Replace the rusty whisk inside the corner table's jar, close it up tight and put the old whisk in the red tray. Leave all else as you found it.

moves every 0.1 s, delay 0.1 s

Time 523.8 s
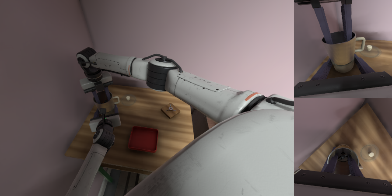C546 R443625357500600500590500544040e510554323 L442637359475540588596500528085e444606226 E465546

R500501500500552500500
R500500500500552500500
R500500500500540500500
R500500500500519500500
hold
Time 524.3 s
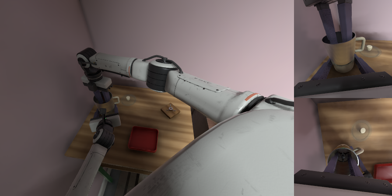C546 R443625357500600500592500460040e510555323 L442637359475540588596500528085e444606226 E465546

hold
R500500501500499500460
hold
hold
hold
hold
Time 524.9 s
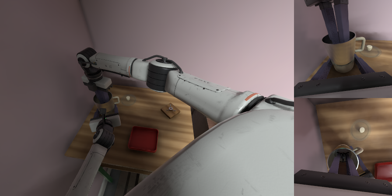C546 R443625357500600500592500461017e510555323 L442637359475540588596500528085e444606226 E465546

hold
R500500500500497500500
R500500500500479500500
R500500500500459500500
R500500500500450500500
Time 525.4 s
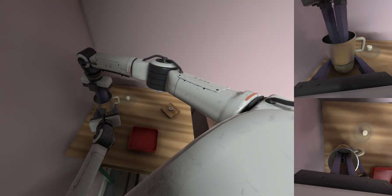C546 R443625357500600500598500482017e510555323 L442637359475540588596500528085e444606226 E465546

R500500500500448500500
R500500500500448500500
R500500500500448500500
R500500500500448500500
R500500500500449500500
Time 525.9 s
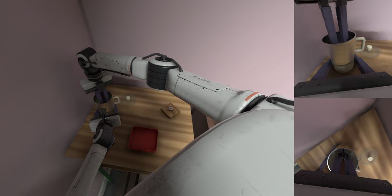C546 R443625357500600500570500572017e510553323 L442637359475540588596500528085e444606226 E465546

R500500500500449500500
R500500500500448500500
R500500500500448500500
R500500500500448500500
R500500500500448500500
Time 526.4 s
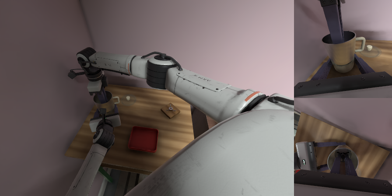C546 R443625357500600500480500598017e510552324 L442637359475540588596500528085e444606226 E465546

R500500500500448500500
R500500500500448500500
R500500500500452500523
R500500500500470500500
hold
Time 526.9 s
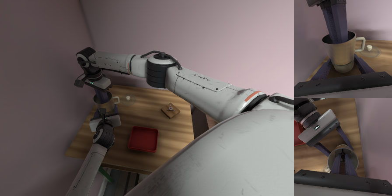C546 R443625357500600500410500543017e510551324 L442637359475540588596500528085e444606226 E465546

hold
hold
hold
R500501500500503500500
R500501500500522500500
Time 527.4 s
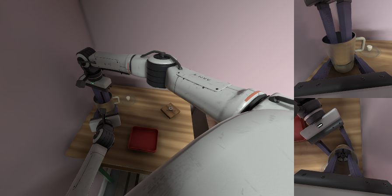C546 R443625357500600500409500540040e510551324 L442637359475540588596500528085e444606226 E465546

R500500500500541500500
R500500500500550500500
R500501501500552500500
R500501501500552500500
R500500500500551500500
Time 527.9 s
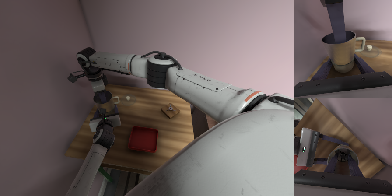C546 R443625357500600500466500594040e510552324 L442637359475540588596500528085e444606226 E465546

R500500500500551500500
R500500500500552500500e501506499
R500500500500552500500
R499500500500552500500
R500500500500552500500
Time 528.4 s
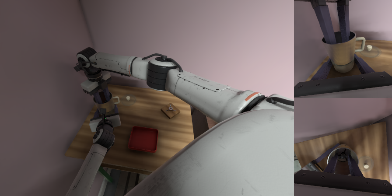C546 R443625357500600500559500581040e510554323 L442637359475540588596500528085e444606226 E465546

R500501500500551500500
R500501501500551500500
R500500500500552500500
R500500500500552500500
R500500501500548500500
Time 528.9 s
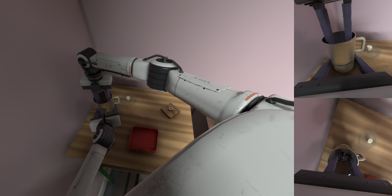C546 R443625357500600500600500496040e510554323 L442637359475540588596500528085e444606226 E465546

R500500500500530500500
hold
hold
hold
R500500501499500500460
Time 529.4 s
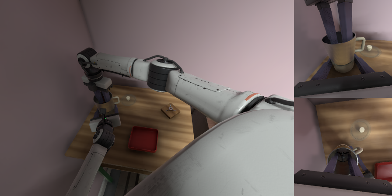C546 R443625357500600501592501460040e511555324 L442637359475540588596500528085e444606226 E465546

hold
R499500500500500500500
hold
hold
hold
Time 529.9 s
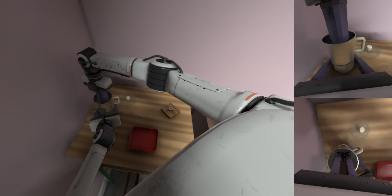C546 R443625357500600500592500460017e510555323 L442637359475540588596500528085e444606226 E465546

R500500500500488500500
R500500500500467500500
R500500500500453500500
R500500500500448500500
R500500500500448500500
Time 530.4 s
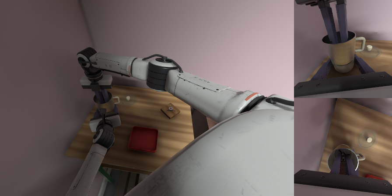C546 R443625357500600500598500521017e510554323 L442637359475540588596500528085e444606226 E465546

R500500500500448500500
R500500500500448500500
R500500500500448500500
R500500500500447500500
R500500500500447500500
